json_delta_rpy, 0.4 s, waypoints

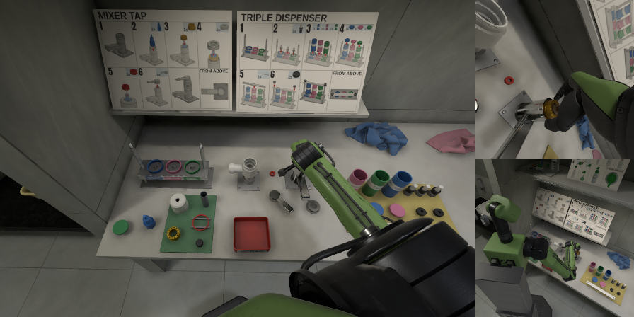R 459 -451 117, -11 -40 -91, 96 -28 1, 28, tips 15 17 124, 15 77 126, 6 43 74, -10 40 66. Base. Head -25 53. Camera 118 -32 787, 55 -25 -80, -42 -91 0

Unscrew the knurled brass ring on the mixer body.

{"arm": {"position": {"x": -1.0, "y": -3.1, "z": 0.8}, "rotation": {"roll": 21.7, "pitch": -6.6, "yaw": -46.1}, "thumb": {"thumb_x": 0.1, "thumb_y": -0.8, "thumb_z": 0.0}, "index": {"index_x": 0.0, "index_y": 0.2, "index_z": -0.8}, "middle": {"middle_x": 0.0, "middle_y": 0.1, "middle_z": -0.6}, "ring": {"ring_x": 0.0, "ring_y": 0.0, "ring_z": 0.1}}}
